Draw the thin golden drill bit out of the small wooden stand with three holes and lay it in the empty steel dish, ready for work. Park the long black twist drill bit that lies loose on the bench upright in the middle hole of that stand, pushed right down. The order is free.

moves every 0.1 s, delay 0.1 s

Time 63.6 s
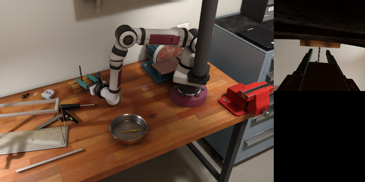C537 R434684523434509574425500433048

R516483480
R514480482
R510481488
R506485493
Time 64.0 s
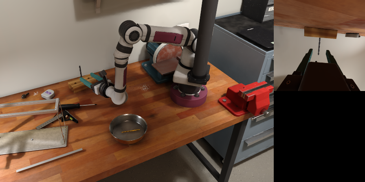C537 R440677515434509574426500433048

R503492497
hold
hold
hold
hold
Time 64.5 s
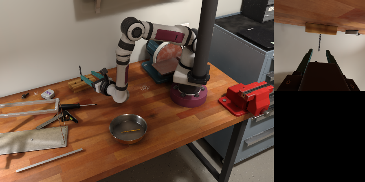C537 R441674514434509574425500434048

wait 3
R500499500
hold
R500500500
hold
hold
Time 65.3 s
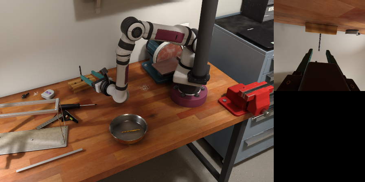C537 R441674514434509574425500434048

hold
hold
hold
hold
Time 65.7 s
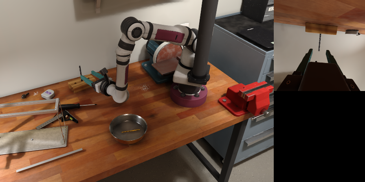C537 R441674514434509574425500434048

done
